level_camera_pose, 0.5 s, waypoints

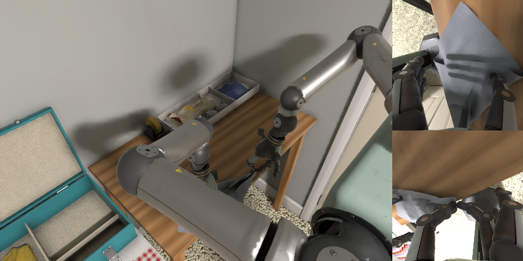R 202 839 659, -29 95 -8, 92 30 25, 0, tips 0 -11 144, 23 78 145, 0 6 144, -23 78 145. L 15 851 513, 12 97 -22, -47 25 84, 126, tips 0 74 145, 23 -72 147, 0 -72 147, -23 -73 147. Base. Camera 886, -2 69 72, 100 3 0
R551710415471595492592530525000t500500500i500500500m500500500r500500500 L504713378512597478453525584126t500500500i500500500m500500500r500500500 B500500500

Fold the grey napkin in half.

R552710415473596489589529534000t500508496m500490496 L511713367514597479446525580126
